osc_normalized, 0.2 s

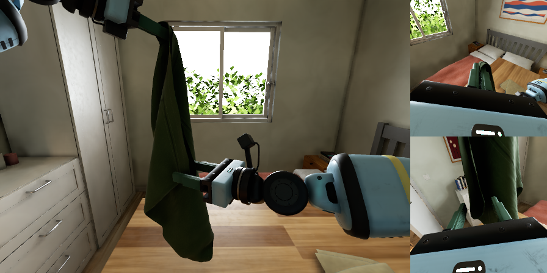R 585 41 366, 50 86 -4, 87 -50 3, 56. L 652 92 668, 64 -73 -24, -77 -61 -19, 3. Base. Head 0 15. Camera 211 0 549, 97 0 -26, 0 -100 0

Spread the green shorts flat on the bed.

[0.001, 0.000, 0.002, 0.000, 0.000, 0.000, 0.66, 0.000, 0.000, 0.000, 0.000, 0.000, 0.000, 0.99, 0.000, 0.000, 0.000, 0.000, 0.000]
